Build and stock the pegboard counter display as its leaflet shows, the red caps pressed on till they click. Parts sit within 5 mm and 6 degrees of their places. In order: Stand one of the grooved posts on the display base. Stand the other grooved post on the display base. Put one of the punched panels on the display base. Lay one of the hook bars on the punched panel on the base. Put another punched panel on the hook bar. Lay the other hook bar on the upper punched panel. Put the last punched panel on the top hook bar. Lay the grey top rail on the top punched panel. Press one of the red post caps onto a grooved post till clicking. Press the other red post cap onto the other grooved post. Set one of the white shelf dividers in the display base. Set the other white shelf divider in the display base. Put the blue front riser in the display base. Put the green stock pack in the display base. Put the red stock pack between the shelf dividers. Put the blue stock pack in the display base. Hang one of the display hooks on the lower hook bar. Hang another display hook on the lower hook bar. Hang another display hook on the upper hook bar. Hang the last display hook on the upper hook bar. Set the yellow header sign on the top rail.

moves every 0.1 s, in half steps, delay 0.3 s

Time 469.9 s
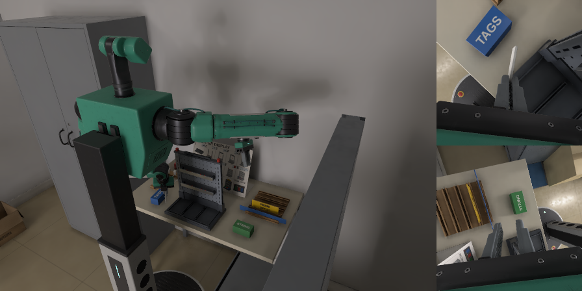C528 R529703564513591461444474421022e560619508 L415758585494594534600503509003e326706575

L558516488490534511500
L560516491489534510500e569498523
L557516495491532509500e564496523
L551518495491528509500e558496519
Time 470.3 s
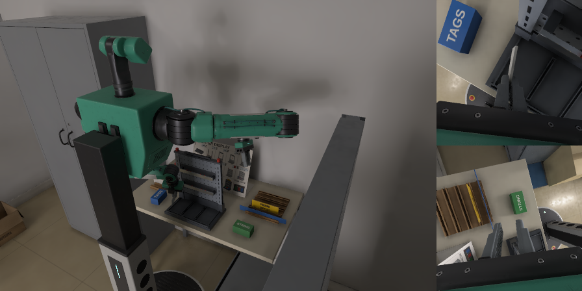C528 R530703564513591461444474421022e560619508 L429761581494595531598512483003e340708579

L536516496492522506500
L523510498495514503500
L509504500498508501500
hold
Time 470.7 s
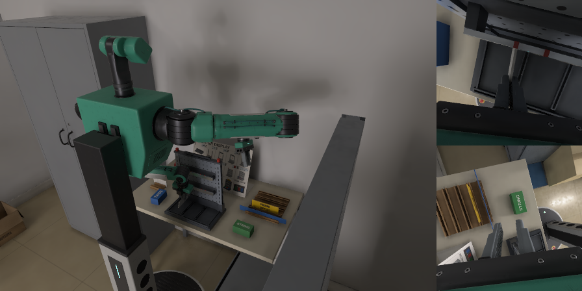C528 R530703564513591461444474421022e560619508 L442765579493597525589517459003e354707583

hold
hold
L497510495501498497500
L497520493
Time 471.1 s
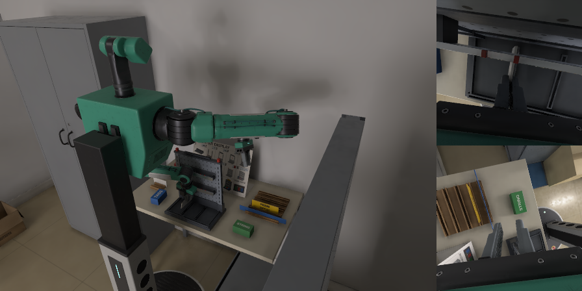C528 R529703564513591461444474421022e560619508 L445767579493597524586518452003e357707584

L497520495501500497500
L499516498
L497514499
L497510499
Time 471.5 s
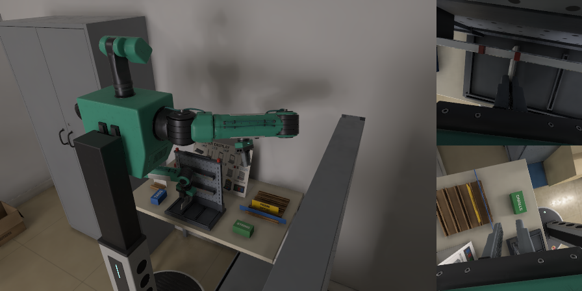C528 R530703564513591461444474421022e560619508 L445769578494597524586517453003e357707583

L501504497
L503502496
L501502497
L502500499499500498500
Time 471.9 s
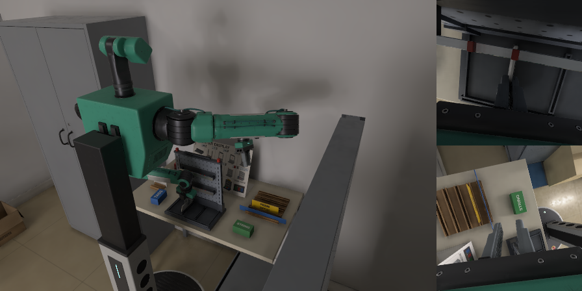C528 R529703564513591461444474421022e560619508 L445772578495597524586517452003e357707583

L501500502497500493500
L499500503494500487500
L497500504490500485500
L497502504492500484500
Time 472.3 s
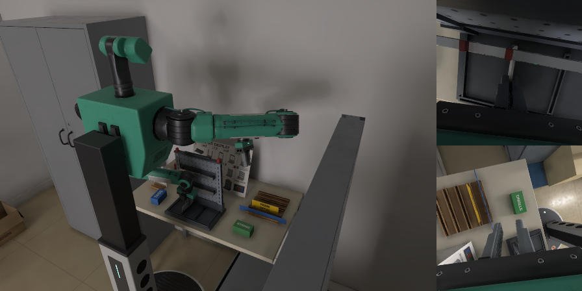C528 R529703564513591461444474421022e560619508 L446773578495597524587517453003e358708582

L498502501496500487500
L497502499502500490500
L496502497502500490500
L496504497502500490500
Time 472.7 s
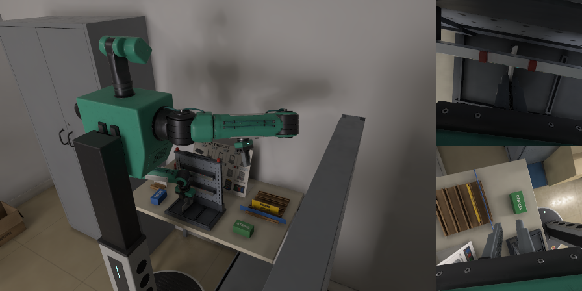C528 R529703564513591461444474421022e560619508 L445773579504598519588505452003e352707583

L496504497505500491500
L496506497506500495500
L498506496
L498504496
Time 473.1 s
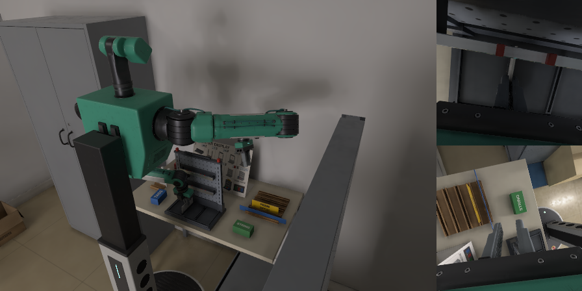C528 R529703564513591461444474421022e560619508 L445774579511597520588500452003e348707583

hold
L498502496499500498500
hold
hold
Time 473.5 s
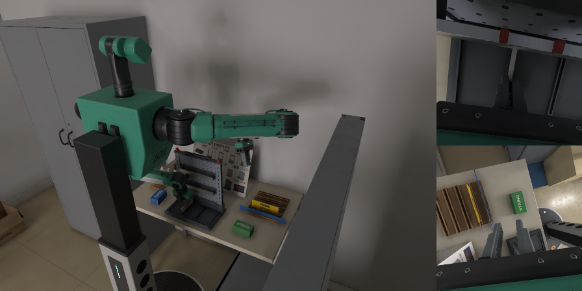C528 R529703564513591461444474421022e560619508 L445775579513596523588500452003e347708582

L497498499500500500500
hold
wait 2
L497498499500500500510
L497498499500500500506
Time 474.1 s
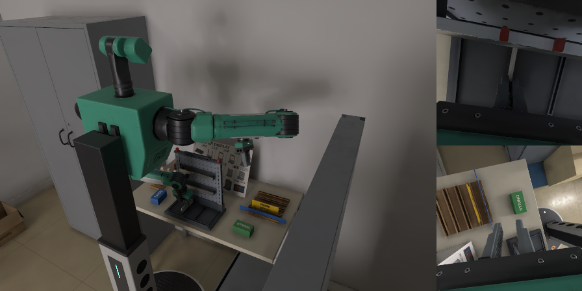C528 R530703564513591461444474421022e560619508 L445775578513596523588500452003e347708582

hold
L498500501
hold
hold
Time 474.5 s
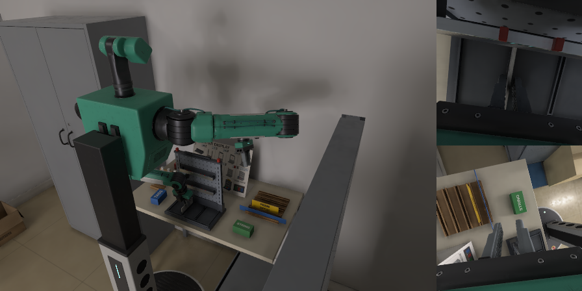C528 R529703564513591461444474421022e560619508 L445775578513596523588500452007e347708582

L497494499499500498503
L496480495
L495464494
L495448494500498500500
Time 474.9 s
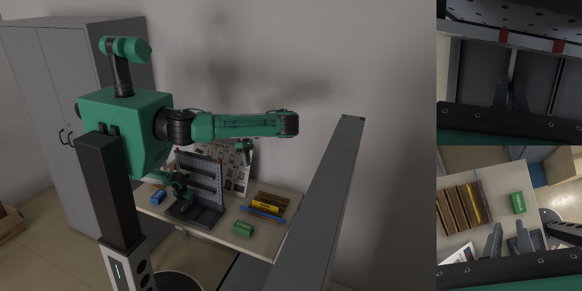C528 R529703564513591461444474421022e560619508 L445775579513596523588499452008e347708582

L488436497500492500500
L471424500501484497500e478496504
L452424510503476496500e461494503
L430440520503470496500e442492499
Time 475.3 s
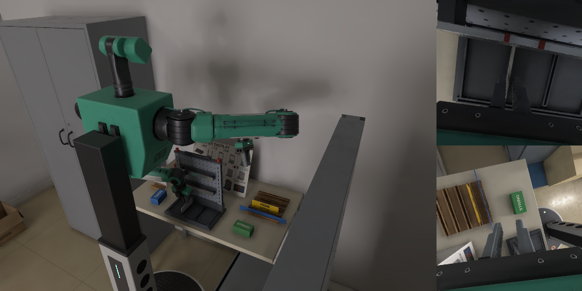C528 R529703564513591461444474421022e560619508 L444766578513596523588499453010e345707582

L417456531500466496511
L410468543500466496500
L407478551501468497500
L410486558499468498500e423472510
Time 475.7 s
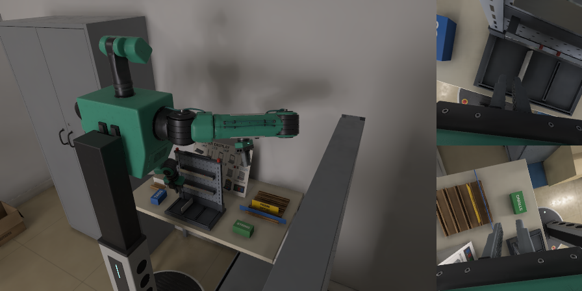C528 R530703564513591461444474421022e560619508 L434753580512596526595497468010e336706582

L418492564499468498500e430470516
L425496569500468500500e442470512
L432500570498466501500e453474509
L444502569498464501500e470482508
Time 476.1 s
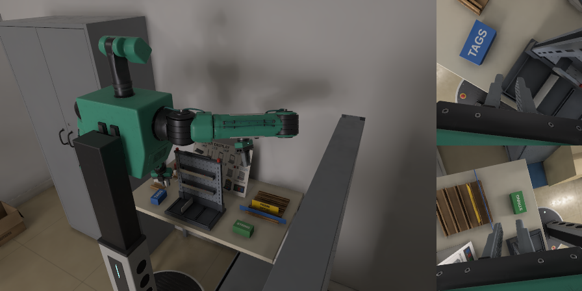C528 R529703564513591461444474421022e560619508 L413748593507596527600494496021e318701582

L455504564498464501500e485492505
L467506560499464503500e497498504
L476506556499464503500e509502505
L481508553500464500500
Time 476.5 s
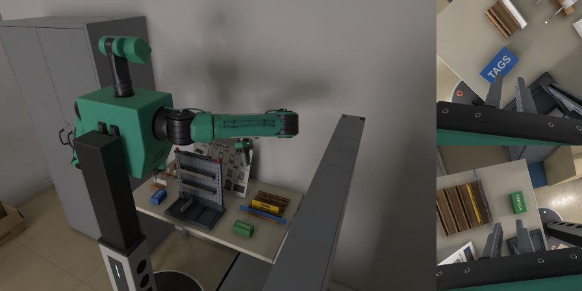C528 R529703564513591461444474421022e560619508 L400748608500596527597494522021e307696585

L485510552500464500500
L488510550499464503500
L492512548499464503500
L495514549498466501500
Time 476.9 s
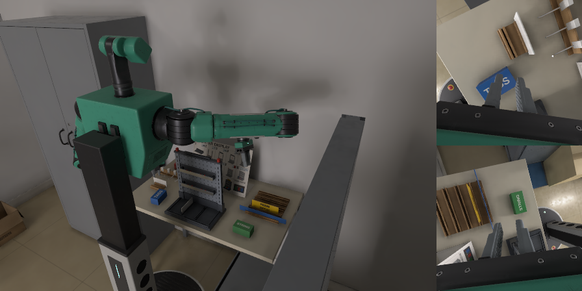C528 R529703564513591461444474421022e560619508 L394750621492597524588495548021e308696585

L497518548498466501500
L497522546501464502500
L498526543501466502500e541512511
L498534538501468502500e539510512
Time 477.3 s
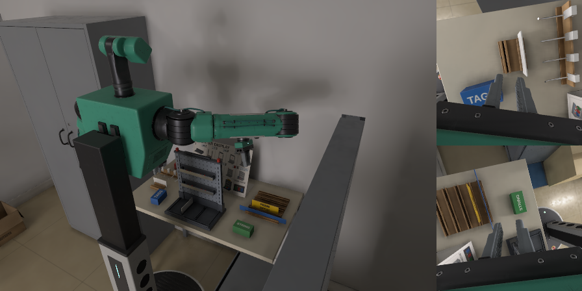C528 R529703564513591461444474421022e560619508 L393753632484597519572498569021e315699585

L498538532501474502500
L497536521500484500500
L495528509500492500500
L496514502
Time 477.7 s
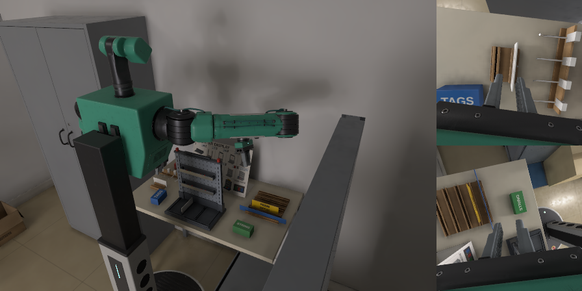C528 R529703564513591461444474421022e560619508 L393759640479597515554499584021e323701587

hold
hold
hold
L496512502
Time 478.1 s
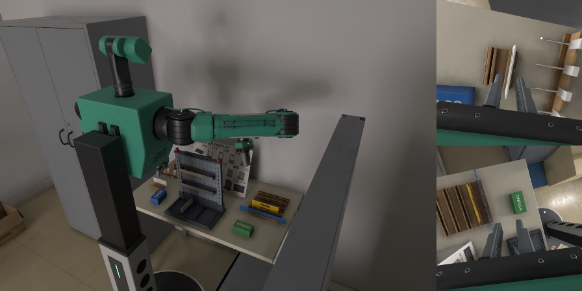C528 R529703564513591461444474421022e560619508 L393765644477597513547500588021e327703587

L495526504
L495534504501500497500
L495538504
L495536503
L496530502500500500491
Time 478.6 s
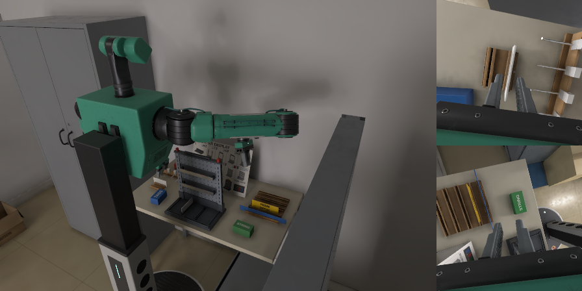C528 R529703564513591461444474421022e560619508 L392768644477597513547500588021e327703587

L496524500
L496518500
L497510499
hold
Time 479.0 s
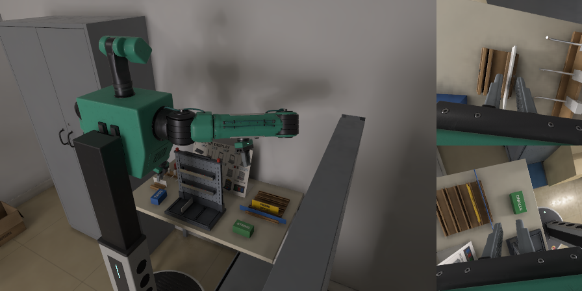C528 R529703564513591461444474421022e560619508 L392776645478597513547499588018e329704586

hold
L497498499500500500487
L497498499
hold
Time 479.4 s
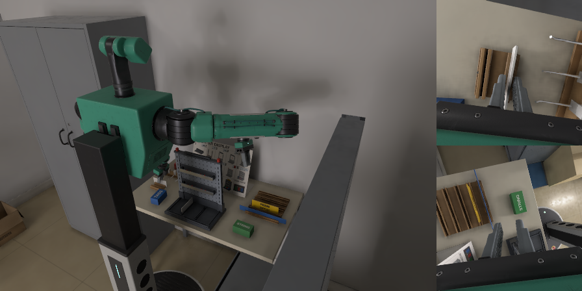C528 R529703564513591461444474421022e560619508 L391779645478597513547499588012e330704586

hold
L500496500
L500484500
L499472498e491494509
L497468499
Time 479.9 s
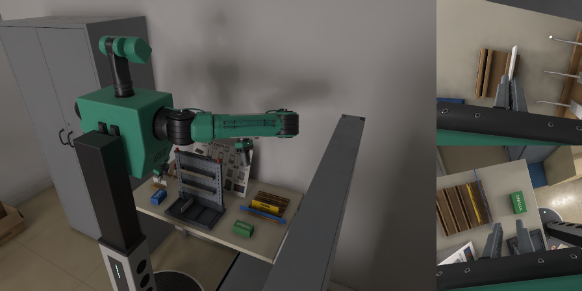C528 R529703564513591461444474421022e560619508 L391779645478597513547499588003e330704586

L497470499
L499480498
hold
hold
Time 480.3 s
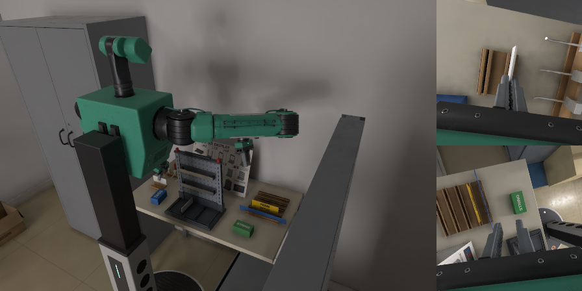C528 R529703564513591461444474421022e560619508 L391775645478597513547499588003e328703587

hold
hold
L497482499502502499500
L497460499
L498434496500504500500
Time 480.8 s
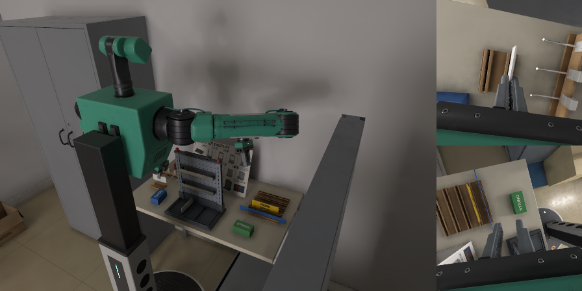C528 R529703564513591461444474421022e560619508 L391772645478597513547499588003e327703587

L498416492500506500500e481488516
L498402487502512499500
L498398481502518499500
L498410468502524499500
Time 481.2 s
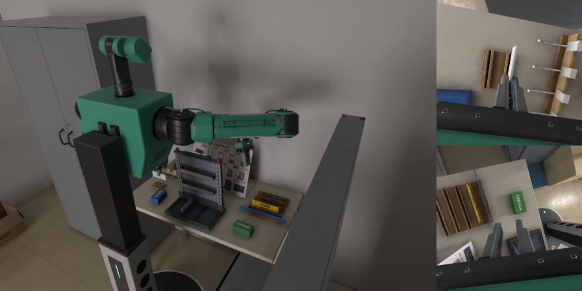C528 R529703564513591461444474421022e560619508 L391764645478597514549498587003e325702587

L501426455504530498500
L504450443504534500500e466486503
L506470435504536500500
L508488425502536499500
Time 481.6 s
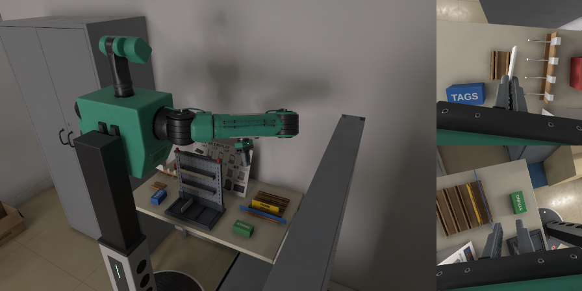C528 R529703564513591461444474421022e560619508 L391745642481597518558496582003e318699589

L511500417502536499500
L516508408502536499500
L520514399502534499500e490502478
L525516395502532499500
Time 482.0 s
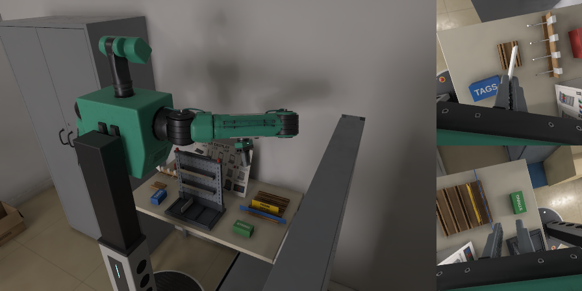C528 R529703564513591461444474421022e560619508 L393735627488596526579493561003e311696588

L528520398500530500500
L533522398498528501500
L536524400497528499500
L543526404496528497500e529520477
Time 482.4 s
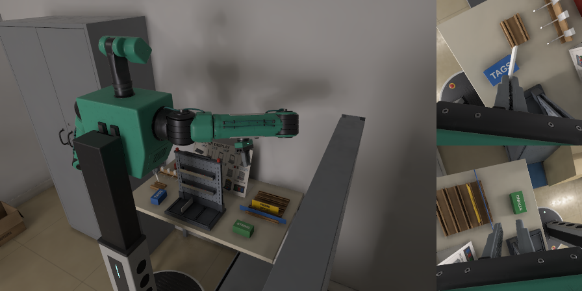C528 R529703564513591461444474421022e560619508 L397738609495595530591492541003e308697582

L549528408496528497500e538522482
L560530416497530499500e549524481
L567532423496530497500e558524483
L579534438494532496500e565522493
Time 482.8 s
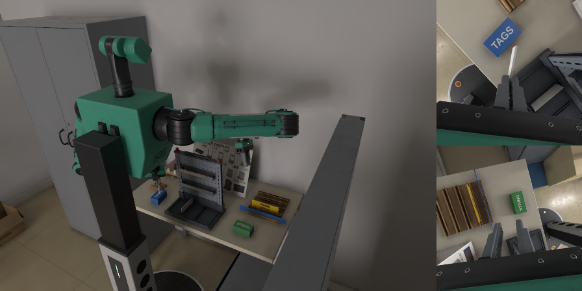C528 R529703564513591461444474421022e560619508 L406744584502596529598492518003e313701576

L588536453492532497500e573520500
L594536470492532497500e579516508
L600534486493532495500e582510518
L602532500493532495500e581506525
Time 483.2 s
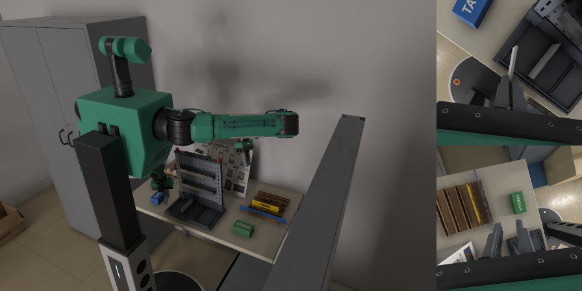C528 R529703564513591461444474421022e560619508 L422751568510596525599491495003e325707572

L600532510491530495500e580500528
L592530516491528495500e576496528
L583528520493524495500e567494528
L560522518496518495500
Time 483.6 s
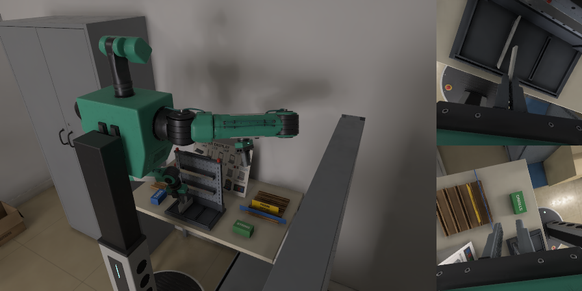C528 R530703564513591461444474421022e560619508 L444759564517597517595488472003e344709575

L537514513496512495500
L517506507498506496500
hold
hold
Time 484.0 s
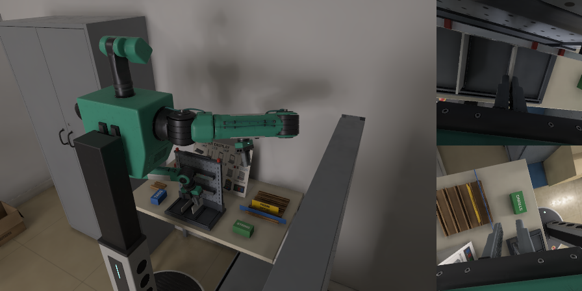C528 R530703564513591461444474421022e560619508 L461765567522597509589484457003e358708580

hold
L495510498
L491520495
L493522495501500497500
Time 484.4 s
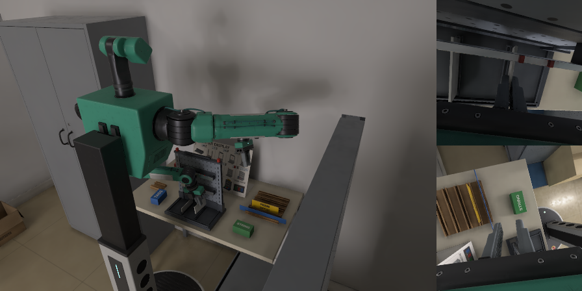C528 R529703564513591461444474421022e560619508 L465766568524597507587482453003e360708581

L496518497
L497512499
L496508500
L496504502
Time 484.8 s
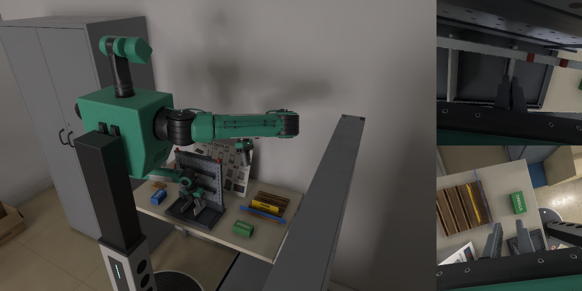C528 R530703564513591461444474421022e560619508 L464770567525597507587482453003e359708580

L495502503
L493502503
L493502503499500503500
L497500504503500507500
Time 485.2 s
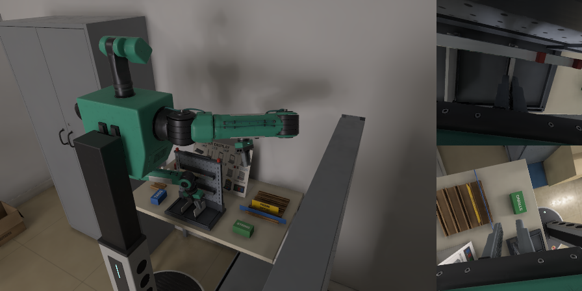C528 R529703564513591461444474421022e560619508 L464772568525596508586481453003e358708579

L501500502506498513500
L501502502507498514500
L501504502509500514500
L501502502509500509500
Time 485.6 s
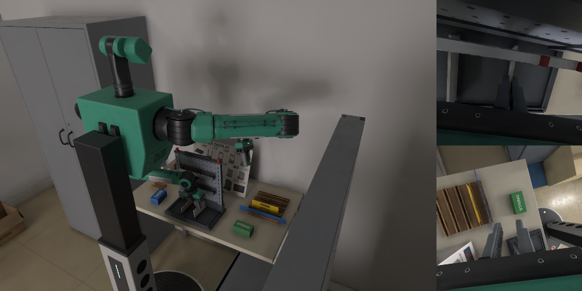C528 R529703564513591461444474421022e560619508 L463772568523597508587483453003e359708580

L500502500509500505500
L500502500510500502500
L500504500510500502500
L497504499509500500500e510498502
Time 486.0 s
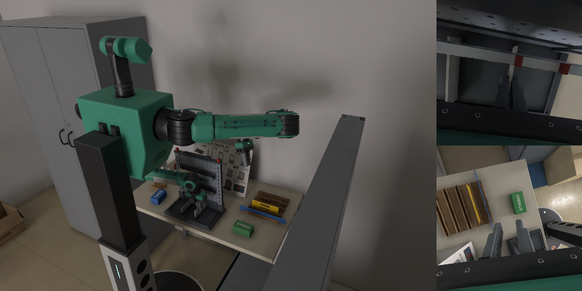C528 R530703564513591461444474421022e560619508 L464773568514598514588494452003e365708578

L497504499508500498500
L497504499
L497504499
L497502499
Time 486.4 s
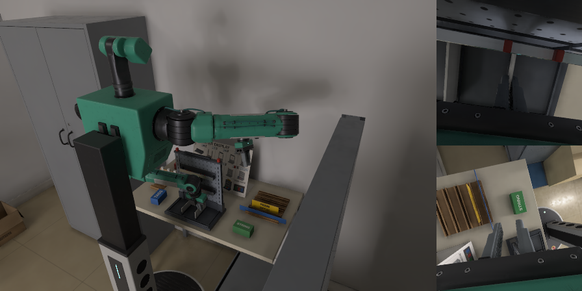C528 R529703564513591461444474421022e560619508 L464774567513597521588499452003e367708577

hold
hold
L497488499
L497476499
